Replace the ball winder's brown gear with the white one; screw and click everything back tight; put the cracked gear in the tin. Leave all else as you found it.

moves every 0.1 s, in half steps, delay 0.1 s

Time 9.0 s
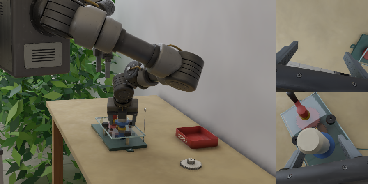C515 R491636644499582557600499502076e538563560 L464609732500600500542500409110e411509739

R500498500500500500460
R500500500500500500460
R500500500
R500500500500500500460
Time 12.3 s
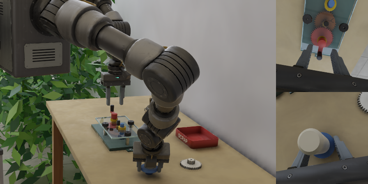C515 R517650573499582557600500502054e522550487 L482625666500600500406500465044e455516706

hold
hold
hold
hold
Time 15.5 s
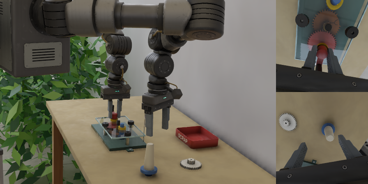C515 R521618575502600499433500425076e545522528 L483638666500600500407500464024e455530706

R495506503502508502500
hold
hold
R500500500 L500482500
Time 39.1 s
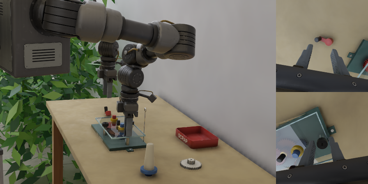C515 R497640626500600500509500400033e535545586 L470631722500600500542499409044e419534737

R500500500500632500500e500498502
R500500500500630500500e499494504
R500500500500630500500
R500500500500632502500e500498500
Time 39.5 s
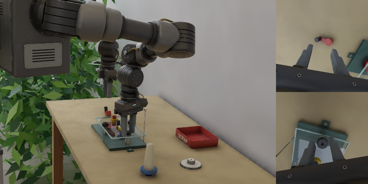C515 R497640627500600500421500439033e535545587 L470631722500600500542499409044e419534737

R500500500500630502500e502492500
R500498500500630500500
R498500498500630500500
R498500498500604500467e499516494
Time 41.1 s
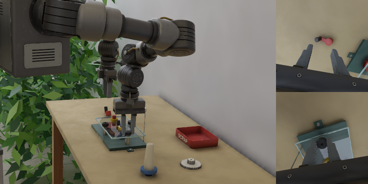C515 R497640626500600500412500453023e535542588 L470631722500600500542499409044e419534737

R500500500500370500500
R500500500500368500500
R500500500500370500500e496476514
R500500500500370498500
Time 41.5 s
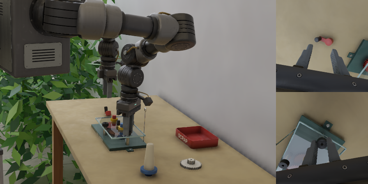C515 R497639626500600500470500405023e535539590 L470631722500600500542499409044e419534737

R500500500500368498500
R500500500500370500500e494476515
R500500500500368500500
R500500500500368500500
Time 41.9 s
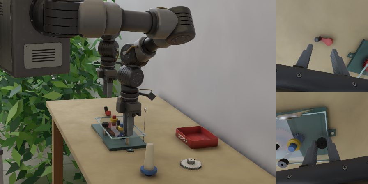C515 R497639626500600500556500417023e534534593 L470632722500600500542499409044e419534737

R500500500500368500500e497496504
R500500500500368500500
R500500500500368500500e500500500
R500500500500370500500e500500500
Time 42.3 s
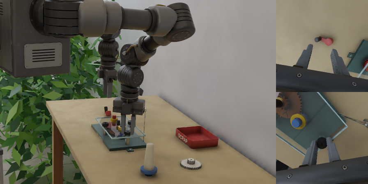C515 R497639626500600500600500502023e533531595 L470631722500600500542499409044e419534737

R500500500500368500500
R500500500500368500500e500500500
R500500500500370500500e503504496
R500500500500370500500
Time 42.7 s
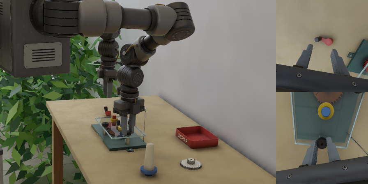C515 R497639626500600500569500572023e533531595 L470631722501600500542499409044e419534737

R500500500500370500500e503504496
R500500500500370500500
R500500500500368500500
R500500500500396500500
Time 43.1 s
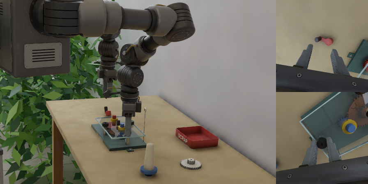C515 R497639626500600500477500597023e533531595 L470631722500600500542499409044e419534737

R500500500500442500500
hold
hold
hold
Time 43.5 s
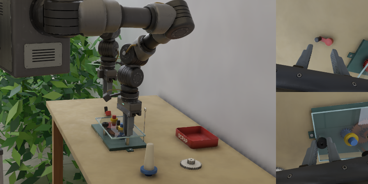C515 R497639626500600500453500588023e532529596 L470631722500600500542499409044e419534737

R500500500500500500510
hold
hold
hold
R500500500500528500500
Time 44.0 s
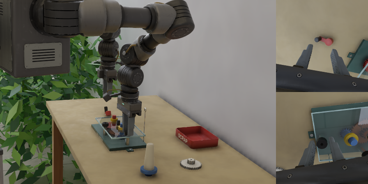C515 R497639626500600500453500588033e532529596 L470631722500600500542499409044e419534737

R500500500500574500500
R500500500500610500500
R500500500502626500500e506520487
R500500500500630500500
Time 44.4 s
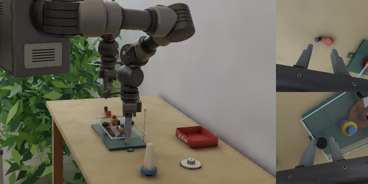C515 R497639627500600500503500600033e533532594 L470631722500600500542499409044e419534737

R500500500500628500500
R498500500500630500500
R500500498500630500500
R500500498500628500500
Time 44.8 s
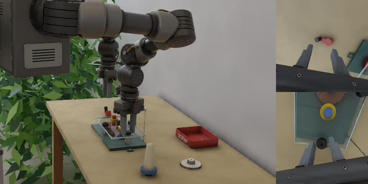C515 R497639627500600500586500552033e535538591 L470631722500600500542499409044e419534737

R500500500500628500500e501518492
R500500500500628500500
R500500500500628500500
R500500500500630500500
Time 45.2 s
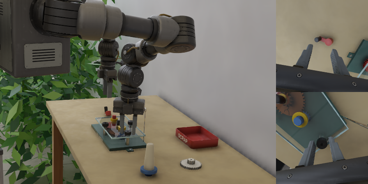C515 R497639626500600500598500478033e535540589 L470631722500600500542499409044e419534737

R500500500500630500500
R500500500500628500500e499518494
R500500500500628500500e497496506
R500500500500604500467
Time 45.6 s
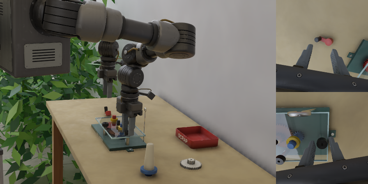C515 R497639626500600500546500411033e535545587 L470631722500600500542499409044e419534737

R500500500500558500500
hold
hold
R500500500500472500500e499490506
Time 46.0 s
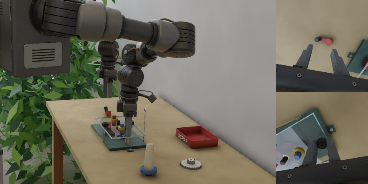C515 R498639626500600500511500401023e535544587 L470631722500600500542499409044e419534737

R500500500500426500500
R500500500500388500500
R500500500500374500500
R500498500500372500500e496474516
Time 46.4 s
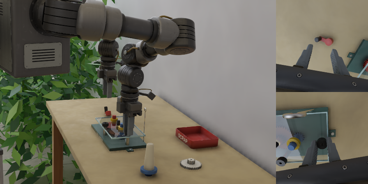C515 R498639626500600500560500420023e535542588 L470631722500600500542499409044e419534737

R500498500500372500500
R500498500500372500500
R500498500500372498500
R500498500500370500500e494476515
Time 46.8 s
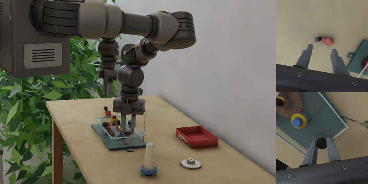C515 R497639627500600500600500494023e535537591 L470631722500600500542499409044e419534737

R500498500500370500500
R500498500500372500500
R500498500500370500500e494472515
R500498500500370500500e497480510
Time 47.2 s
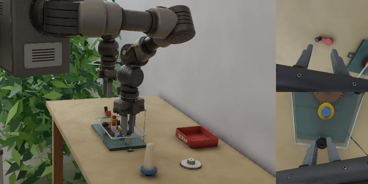C515 R497639627500600500568500573023e534533593 L470631722500600500542499409044e419534737

R500498500500372500500e500494502
R500500500500372500500
R502500500502372500500
R502498500500396500500
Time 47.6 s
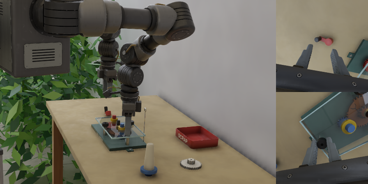C515 R497639626500600500477500597023e533530595 L470631722500600500542499409044e419534737

R500492500500442500500
R500492500
R500494500
hold
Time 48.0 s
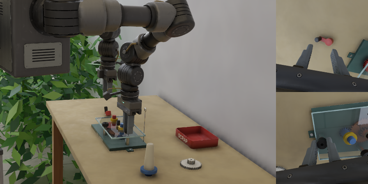C515 R497638627500600500453500588023e532528596 L470631722500600500542499409044e419534737

hold
hold
R502482498500508500500 L500498486500518500496
R505466495500518500500 L500496468500538500500
R512466486500544500500 L504492442500566500500
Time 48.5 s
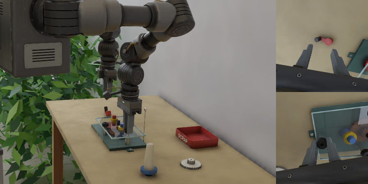C515 R498636627500600500456500590023e533525595 L470631720500600499535499406044e420533737

R519480476500572500500 L505488424500586500500
R524498471500594500500 L507486410500602500500
R529512468500608500500e520514456 L507484404500612500500e553478471
R529520466500612500500 L506486402500614500500e555474465
